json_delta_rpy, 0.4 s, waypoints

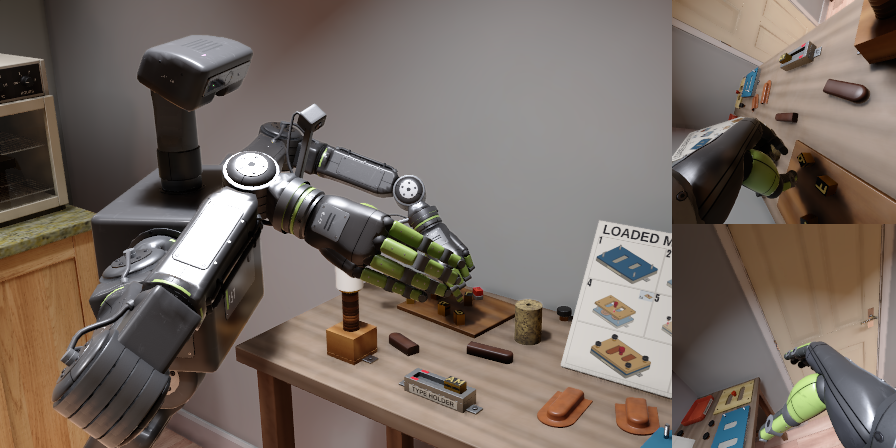R 417 -284 442, 78 35 -53, 49 -86 15, 96, tips 15 -12 123, 21 106 124, 4 106 125, -13 107 122, -28 104 102. L 408 446 78, 35 17 -92, -40 92 2, 15, tips 15 -26 124, 15 -68 126, 7 -44 74, -10 -40 66, -21 -40 59. Base. Camera 493 -1222 810, -18 93 -33, 98 18 -4

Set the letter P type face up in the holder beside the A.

{"right": {"position": {"x": 0.5, "y": 0.0, "z": -0.2}, "rotation": {"roll": 0.1, "pitch": 0.0, "yaw": 0.0}, "thumb": {"thumb_x": 0.0, "thumb_y": 0.1, "thumb_z": 0.0}}, "left": {"position": {"x": 7.1, "y": -6.9, "z": -30.9}, "rotation": {"roll": -0.4, "pitch": 0.3, "yaw": 0.0}, "thumb": {"thumb_x": 0.1, "thumb_y": 0.2, "thumb_z": 0.0}, "index": {"index_x": -0.2, "index_y": 0.9, "index_z": 0.1}, "middle": {"middle_x": 0.0, "middle_y": -0.1, "middle_z": 0.2}, "ring": {"ring_x": -0.1, "ring_y": 0.1, "ring_z": 0.0}, "little": {"little_x": -0.4, "little_y": 0.0, "little_z": -0.7}}}
